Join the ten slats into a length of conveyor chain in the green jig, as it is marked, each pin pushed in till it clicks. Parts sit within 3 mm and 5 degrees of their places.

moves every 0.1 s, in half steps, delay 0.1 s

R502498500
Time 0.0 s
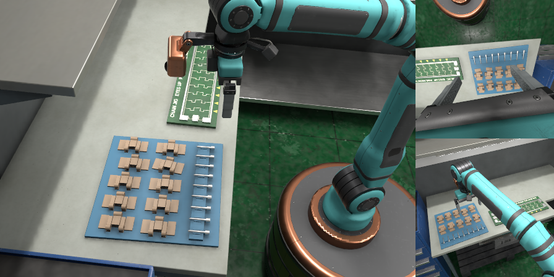C547 R520660430500600500506500400110

E504510
E514536
E526568
E536592
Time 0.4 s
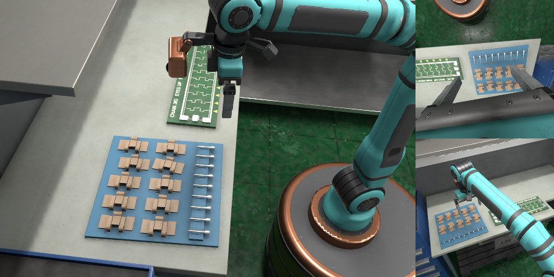C547 R520660430500600500506500400110

E538598
E531580
hold
hold
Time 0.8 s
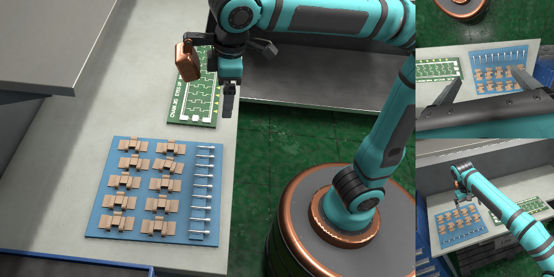C547 R520660430500600500506500400110

hold
hold
hold
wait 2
R494512506500512500460
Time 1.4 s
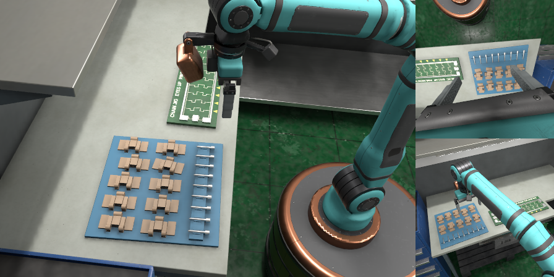C547 R520660430500600500506500400110

R483528511500528500460
R467556518500552500460
R452580523500574500470
R442598529500590500500
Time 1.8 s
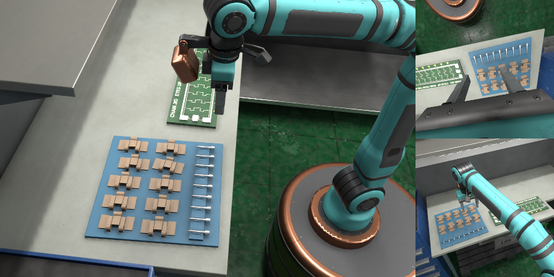C547 R517665432500600500490500401058

R434610533500598500500
R433612534501602502500
R431612533501602502500
R433612532501602502500
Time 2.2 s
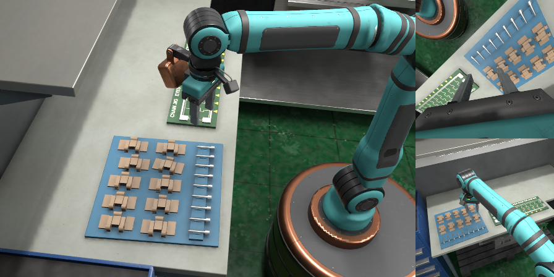C547 R507682437500600500441500419054

R435608531501600502500
R445592528501596501500
R455574523500590500500
R467556517500588500500
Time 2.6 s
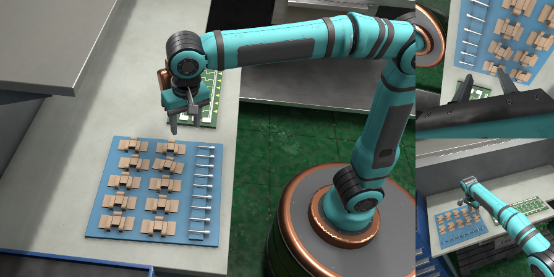C547 R497698441500600500408500461054

R471548515500584500500
R470554516500562502500
R468564519500538502500
R470566515
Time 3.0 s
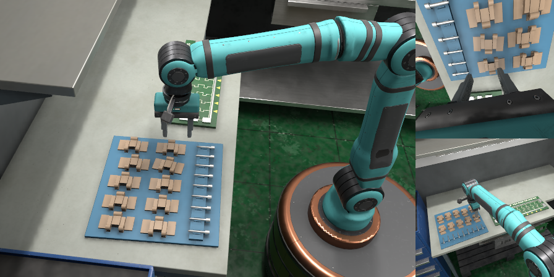C547 R492707444500600500400500501054

R476558513
R486538507
hold
hold
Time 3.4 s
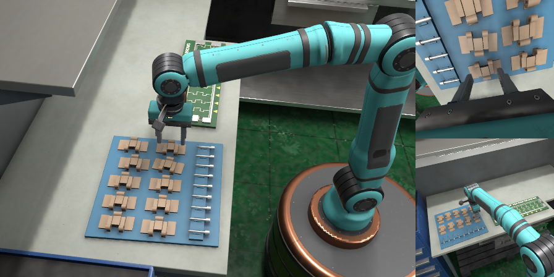C547 R488716445500600500400500506054

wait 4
R502496500
hold
hold
R504506502502498500500
R504518502
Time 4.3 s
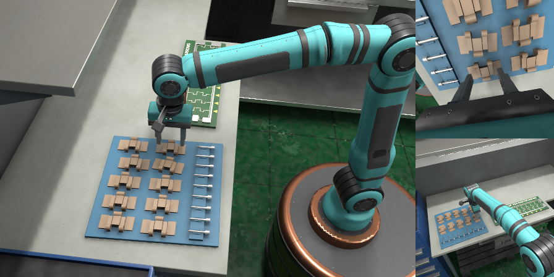C547 R487716445500600500400500505054

R504526502
R502528500
R502520500
hold
